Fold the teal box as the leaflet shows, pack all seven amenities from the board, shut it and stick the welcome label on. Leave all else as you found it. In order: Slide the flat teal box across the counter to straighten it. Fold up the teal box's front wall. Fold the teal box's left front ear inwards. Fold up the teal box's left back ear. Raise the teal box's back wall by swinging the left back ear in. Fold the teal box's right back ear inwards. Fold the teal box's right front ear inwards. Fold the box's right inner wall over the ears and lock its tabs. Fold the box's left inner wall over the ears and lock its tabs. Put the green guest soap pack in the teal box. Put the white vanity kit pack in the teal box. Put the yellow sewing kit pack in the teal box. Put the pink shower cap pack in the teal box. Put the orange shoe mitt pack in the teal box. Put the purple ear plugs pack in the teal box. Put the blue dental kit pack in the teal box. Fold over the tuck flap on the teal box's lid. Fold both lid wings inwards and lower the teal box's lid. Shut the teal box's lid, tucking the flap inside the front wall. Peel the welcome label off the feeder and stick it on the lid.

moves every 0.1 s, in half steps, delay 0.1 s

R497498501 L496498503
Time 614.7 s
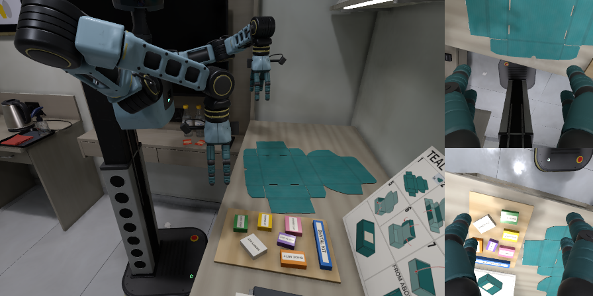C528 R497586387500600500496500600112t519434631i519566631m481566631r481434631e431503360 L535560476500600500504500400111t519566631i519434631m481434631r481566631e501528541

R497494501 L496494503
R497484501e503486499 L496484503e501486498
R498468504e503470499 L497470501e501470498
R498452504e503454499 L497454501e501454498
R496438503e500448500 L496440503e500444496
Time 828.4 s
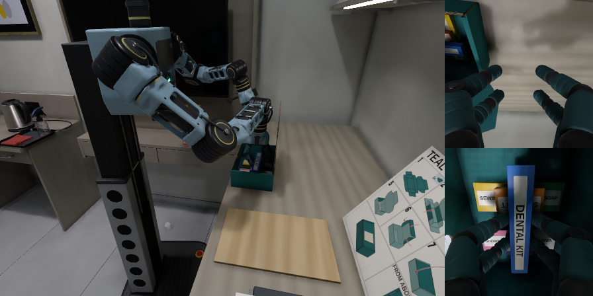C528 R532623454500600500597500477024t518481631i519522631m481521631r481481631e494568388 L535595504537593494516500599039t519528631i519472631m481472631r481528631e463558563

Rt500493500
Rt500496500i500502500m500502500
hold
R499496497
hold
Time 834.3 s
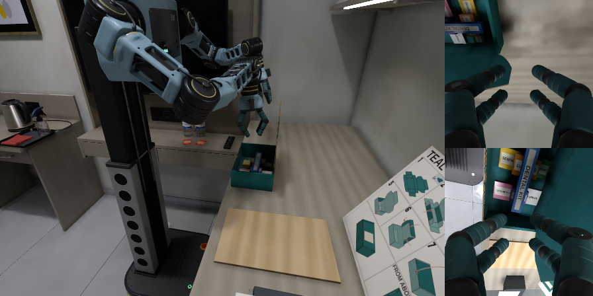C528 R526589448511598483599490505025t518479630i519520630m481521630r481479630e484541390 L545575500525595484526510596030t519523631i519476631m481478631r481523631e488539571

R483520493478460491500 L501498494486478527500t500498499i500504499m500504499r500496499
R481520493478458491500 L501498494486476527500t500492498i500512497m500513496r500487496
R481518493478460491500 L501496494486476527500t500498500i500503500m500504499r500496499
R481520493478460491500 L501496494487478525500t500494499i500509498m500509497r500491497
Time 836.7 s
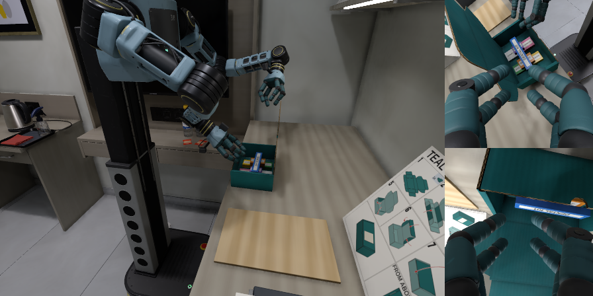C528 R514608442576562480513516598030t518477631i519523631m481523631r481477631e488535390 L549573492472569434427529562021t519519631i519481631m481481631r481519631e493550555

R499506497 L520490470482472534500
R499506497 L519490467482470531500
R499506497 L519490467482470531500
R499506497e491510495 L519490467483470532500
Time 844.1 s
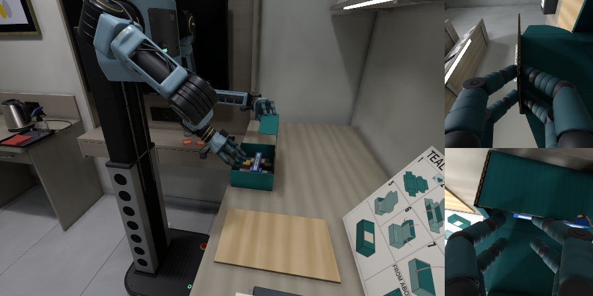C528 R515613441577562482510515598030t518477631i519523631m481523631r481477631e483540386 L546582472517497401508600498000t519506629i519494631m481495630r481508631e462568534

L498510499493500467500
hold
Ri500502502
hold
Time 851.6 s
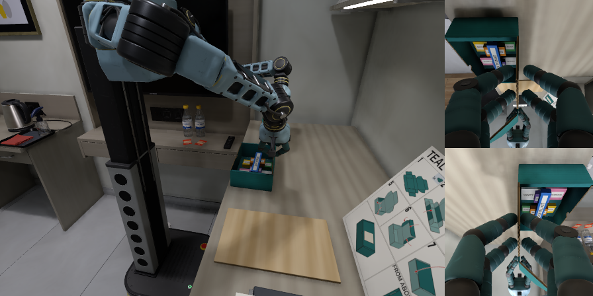C528 R540589417516583554403502525001t518492632i519509632m481510631r481491631e473506353 L557589484488583445597498476009t519512631i519487631m481489631r481511631e495553548

Rt500500499i500499499m500494499r500501499 Lt500496500i500504500m500502500r500495500
Rt500510495i500485493m500487494r500514493 Li500504500m500499500r500495500
Rt500519489i500473483m500476485r500526483 Lt500496501i500504501r500499500
Rt500525485i500465475m500468477r500535475 Lt500496501i500500501m500499500
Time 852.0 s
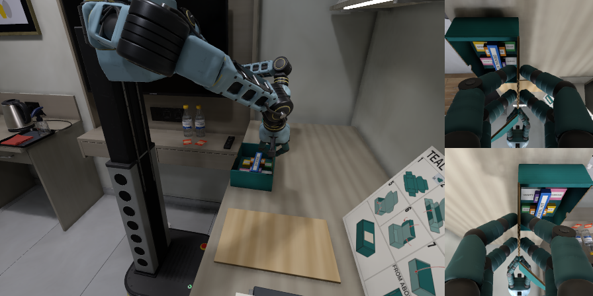C528 R540589417515583554403502525000t518493631i519507631m481507631r481493631e473506353 L557589484488583445597498476001t519508631i519490631m481490631r481507632e495553548

Lt500497499i500506498m500507498r500493497
Lt500489493i500519489m500520490r500479489
Lt499482488i500531479m500531481r500469479
Lt500480487i500533476m500532478r500466476
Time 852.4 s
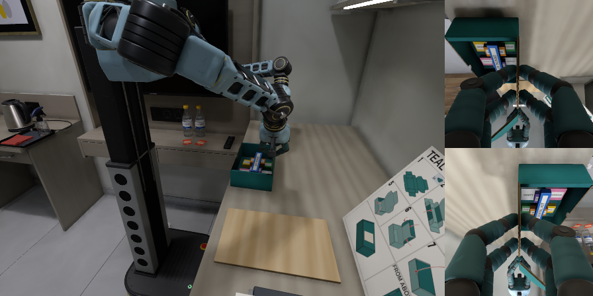C528 R540589417515583554403502525000t518494631i519507631m481507631r481494631e473506353 L557589484488583445597498476000t519506630i519492631m481492631r481505631e495553548

Li500532477r500467476
Lt500481488
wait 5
R496498500500508500500e504490502 L495498502500492500500
R492498503500524500500 L492498503500476500500
R487498504501538498500 L487498502500462500500
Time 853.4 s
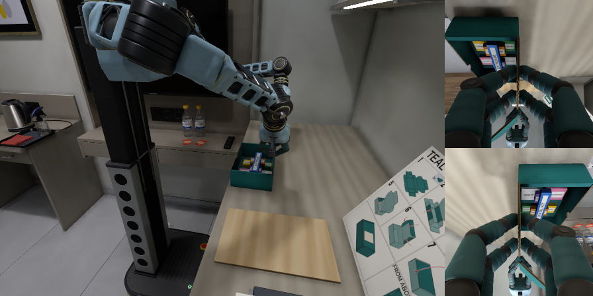C528 R540589417517583553404502527000t518494631i519507631m481507631r481494631e473506353 L557589484489582445598498478000t519505630i519493630m481492630r481505631e495553548

R484498505501548498500e488474489 L483498502500454500500
R483498507501550498500e489480490 L481498501500452500500
R483498507502550501500e489494490 L484500501498450499500
R484500510502550501500e483512489 L485500499498450499500e469514508
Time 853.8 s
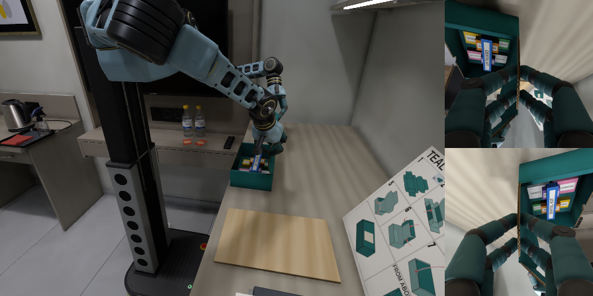C528 R538589418531583547414503551000t518494631i519507631m481507631r481494631e472501352 L555589484504583444600498504000t519506630i519493630m481492630r481505631e487555552

R485500510502550501500m500468477r500532477e476534485 L485500499498450499500e451516504
R488498510503550499500 L483500498500450500500
R488498510503550499500 L481498497497450501500
R488500510501552498500 L482498495497450501500i500530479r500468477
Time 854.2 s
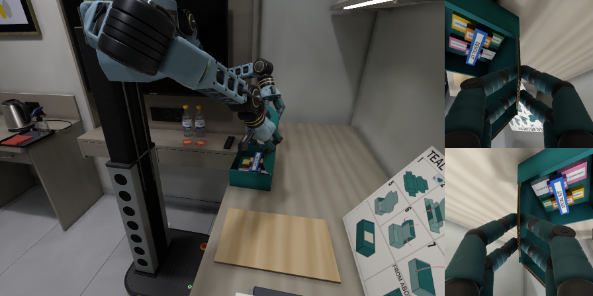C528 R536589419542583537432502573000t518494631i519506631m481507631r481495631e468505350 L553589484520582447594498533000t519506630i519493630m481492630r481505631e479558553

R489500512501552498500 L482500495497450501500
R489498512502552496500 L483500493500450500500
R491498513502552496500 L483500493498450499500e458522469
R490500515503552495500 L484500492498450499500e457524462
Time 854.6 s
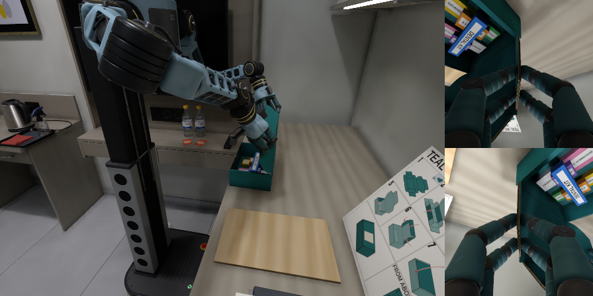C528 R535589421552582523456502590000t518494631i519506631m481507631r481495631e467512350 L551589483535582454581498558000t519506630i519493630m481492630r481504630e471561552

R490500515503552495500t500523486m500467475 L484500492496450498500e455524456
R489500517503550495500 L485500490496450498500m500533477
R491500518502550496500 L485500490496450498500
R491500518503550495500 L483500489497450496500
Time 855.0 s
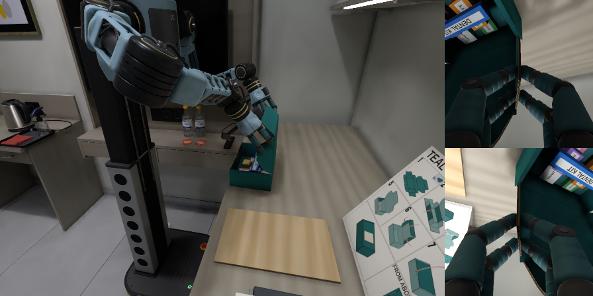C528 R534589423558581508484502599000t518494631i519506631m481508631r481495630e470519353 L549589481547581465561499579000t519506630i519493630m481491631r481504630e464565545

R491502518504550493500 L481502490496450495500
R485504519502548488500 L478504491493452492500
R479506518502546483500 L472506492491454486500
R474510520500544478500e520546549 L470508493490456481500
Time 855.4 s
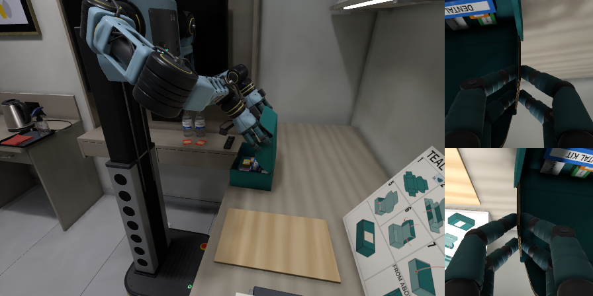C528 R532590426561579492513501599000t518494631i519506631m481508631r481495630e474525360 L546590480558578477536500593000t519506630i519493630m481491631r481504630e456568538

R471512521500542473500 L467512494489458478500
R469516520499536468500r500530478 L465516498487462473500
R466522518496528464500 L462520503487470468500
R460528515494518459500 L459526506486480461500
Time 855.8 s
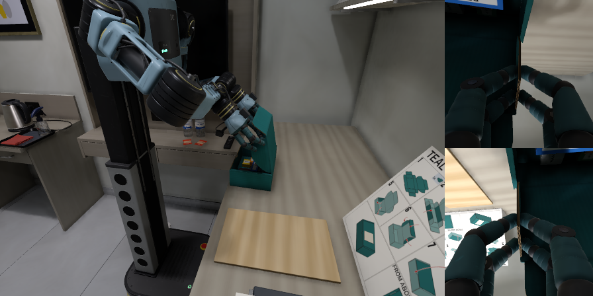C528 R528592429569568476535497594000t518494631i519506631m481508631r481496630e477533368 L541592479572568488514503599000t519506630i519493630m481491631r481504630e443567532

R458532512492510455500 L459530510486490457500r500470478e406462503
R458538512491504452500 L458534512487496452500e407458492
R460542508489502451500 L460538513489500451500e417460477
R462544507488500453500e470558545 L460544511490500454500e451474495
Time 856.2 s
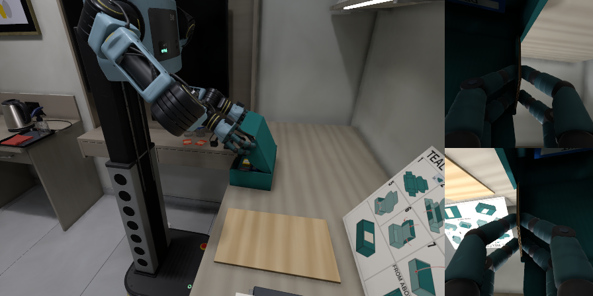C528 R522596431583547469539492592000t518494631i519506631m481508631r481496630e476542376 L535596481588547489508508599000t519506630i519493630m481491631r481503630e427561532

R466546505490500454500e457562543 L463548506490502459500
R470544505491500457500t501523487m500465475r500529480e447560540 L469546504489502460500
R476544503491500461500e446556539 L478540504489502460500
R480542503490500463500e447550540 L482538504488502462500
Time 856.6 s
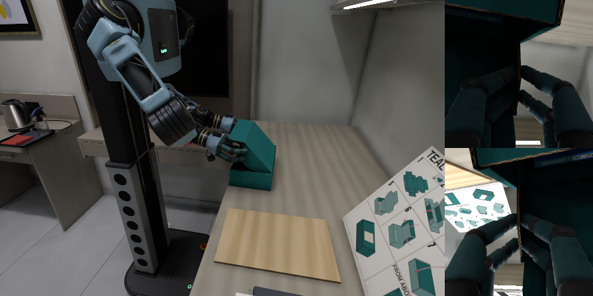C528 R517603432592522467537488592000t518494631i519506631m481508631r481496630e470552383 L529603482596523486511511599000t519506630i519493630m481491630r481504630e424559535

R483540502491500466500e448546543 L485536503490500463500
R486534502492498473500e455536538 L489528503492500471500
R490522502495498484500 L495516502
Rr500530478 L497506501
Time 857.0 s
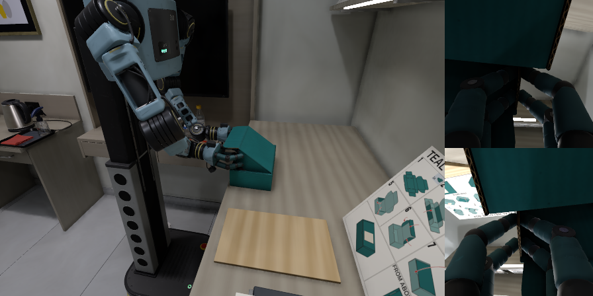C528 R514608433594502466534486593000t518494631i519506631m481508631r481495631e462560391 L526609482599502485514514598000t519506630i519493630m481491630r481504630e435563540

hold
hold
R498502499
Le516502513
Le534502527
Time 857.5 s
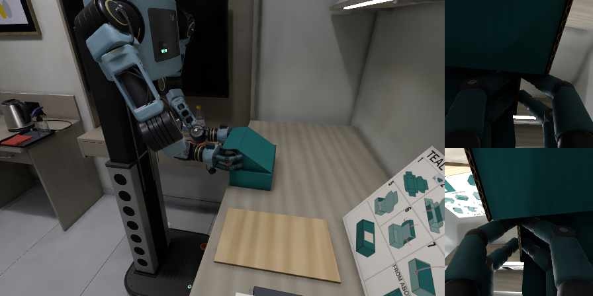C528 R514609433594500466533486593000t518494631i519506631m481508631r481495631e460561392 L526609482599500485515514598000t519506630i519493630m481491630r481504630e437563540

Le549504535
L499500502500502500500t500490495i500516492m500519491r500483491e546502533
L499500502503504499500t500501500i500501500m500499500r500499500
L499500502507506499500t500502500i500498500m500498500r500502500
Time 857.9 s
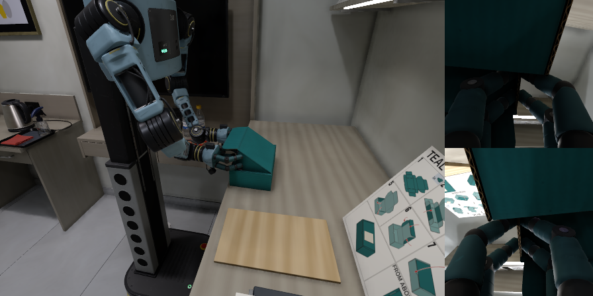C528 R514609433594500466533486593000t518494631i519506631m481508631r481495631e460561392 L526609482599500485515514598000t519507630i519493630m481491631r481504631e443564545

L499500502510508498500t500504500i500496500m500496500r500504500
L495500502510510498500t500509500i500489500m500491500r500513499
L487498502510510498500t500511500m500490500r500515499
L473500508511510497500t500510500m500494500r500512499
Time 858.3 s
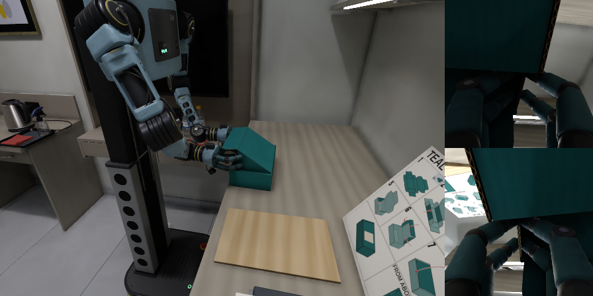C528 R514609433594500466533486593000t518494631i519506631m481508631r481495631e460561392 L526609483598500480520509598011t519514630i519487630m481485631r481512631e445563548

L456500515513508498500t500504500m500498500r500505500
L437500521513508500500t500500501
L422498525510506507500
L415494524510504516500
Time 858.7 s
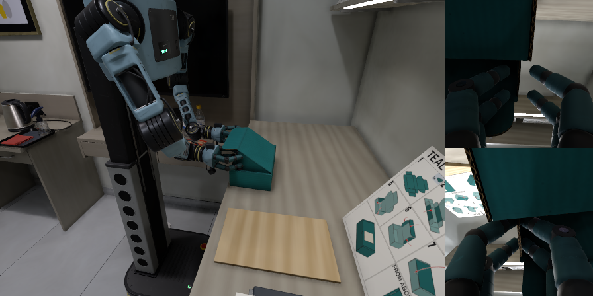C528 R514609433594500466533486593000t518494631i519506631m481508631r481495631e460561392 L518609485597502475525502597023t519520631i519481631m481481631r481520631e443561553

L420486519509502523500t500499500
L436472510509500530500
L458458498510500537500
L476448490512500542500
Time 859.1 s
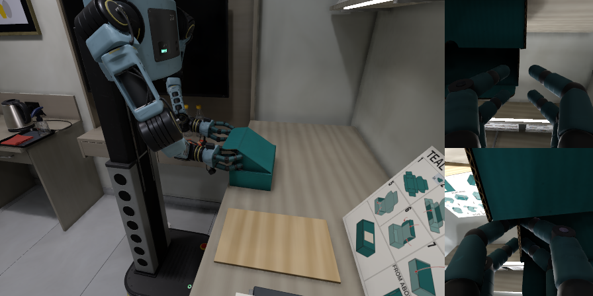C528 R514609433594500466533486593000t518494631i519506631m481508631r481495631e460561392 L506607489595517475526500597022t519519631i519481631m481481631r481520631e436553560

L486442484511500544500
L491442479511500544500
L493442478512500542500
L500446470512500542500
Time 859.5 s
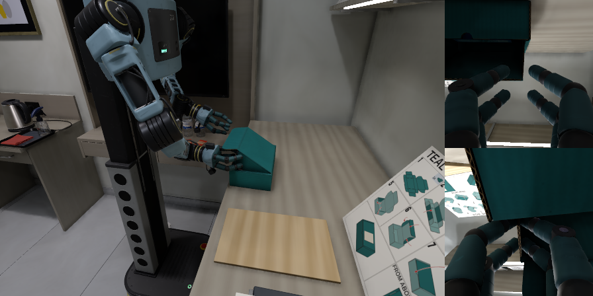C528 R514609433594500466533486593000t518494631i519506631m481508631r481495631e460561392 L503598486587543477525500597022t519519631i519481631m481481631r481520631e427546564

L510454460511500544500
L519464442511500544500
L528474429512502547500
L533478420512502547500
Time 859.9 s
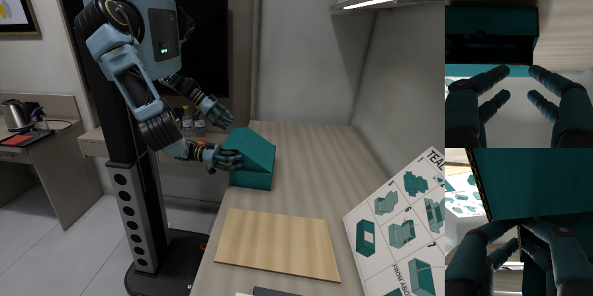C528 R514609433594500466533486593000t518494631i519506631m481508631r481495631e460561392 L505591480574565482524500597022t519519631i519481631m481481631r481520631e424549557

Rm500465474r500530479 L536480415512502547500
L536482417511502544500
L535484421510502541500
L531492437507502533500
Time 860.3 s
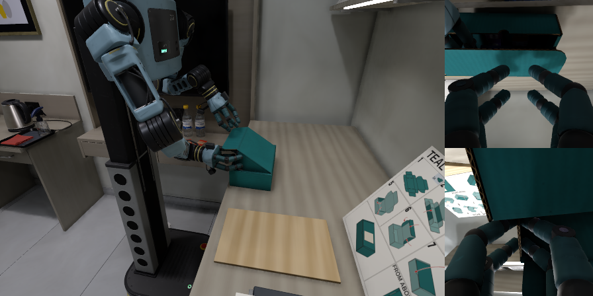C528 R514609433594500466533486593000t518494631i519506631m481508631r481495631e460561392 L510589466554583487525499597022t519519631i519481631m481481631r481520631e432563533

L524506458504502522500
L517522480
L514530491
L510528498
